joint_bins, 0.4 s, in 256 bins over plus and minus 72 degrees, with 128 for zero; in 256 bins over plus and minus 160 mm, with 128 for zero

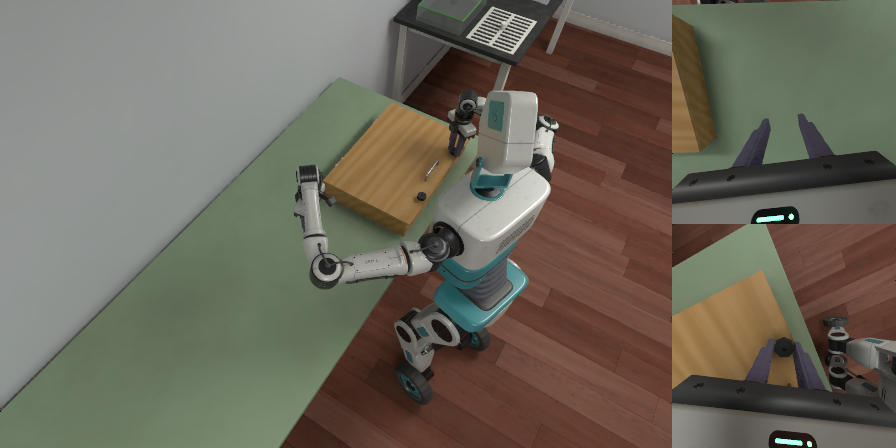R joints 53 63 -46 110 -102 105 146, 418 -339 114, 0 0 -100, -96 28 0, 34. L joints 99 67 -85 100 -84 103 -123, 441 375 211, 0 -1 -100, -40 91 0, 52. Torso joints 354. Base. Camera -372 956 1621, 44 -37 -81, -64 -77 0

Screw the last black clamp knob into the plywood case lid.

127 128 129 128 128 129 142 49 128 128 128 128 128 128 128 104 128 128 128 128
